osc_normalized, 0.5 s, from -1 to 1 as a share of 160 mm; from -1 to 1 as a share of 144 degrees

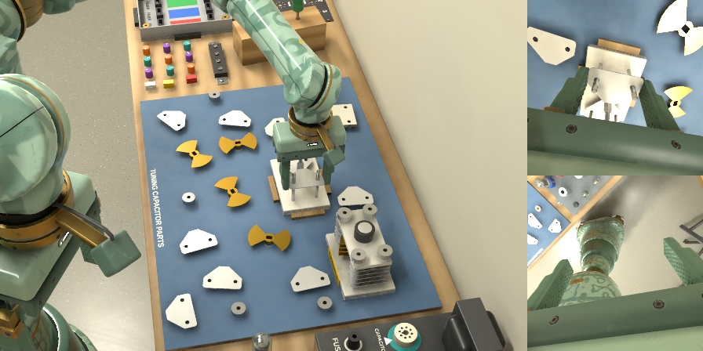R 385 -221 1308, 0 0 -100, 0 -100 0, 110. L 476 326 938, 0 0 -100, -88 -47 0, 61. Base. Camera 663 -512 1864, -20 65 -73, 95 30 0

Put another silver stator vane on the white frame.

[0.000, 0.000, 0.000, 0.000, 0.000, 0.000, -1.00, 0.001, -0.001, -0.214, 0.000, 0.000, 0.000, 0.07, 0.000, 0.000, 0.000]
